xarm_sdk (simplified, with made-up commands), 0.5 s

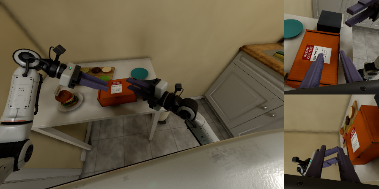R 459 -33 1039, 74 67 -9, -14 1 -99, 30. L 508 92 1006, -2 -77 -64, -97 -15 21, 41. Base. Head -13 52. Camera 144 -17 1353, 60 -14 -78, -22 -97 0
right.set_servo_cartesian([458.8, -33.2, 1039.5, -95.5, 5.7, -48.2])
right.set_gripper_position(202)
left.set_servo_cartesian([507.8, 91.6, 1005.9, 162.1, -47.7, -67.8])
left.set_gripper_position(273)
base.move(0.0, 0.0, 0.0)
head.move(-12.9, 51.6)

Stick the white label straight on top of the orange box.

right.set_servo_cartesian([458.7, -33.1, 1039.4, -95.5, 5.6, -48.3])
left.set_servo_cartesian([500.9, 153.2, 1037.7, 161.9, -47.7, -68.1])
left.set_gripper_position(332)
base.move(-0.2, 0.0, 0.0)
head.move(-12.8, 51.7)
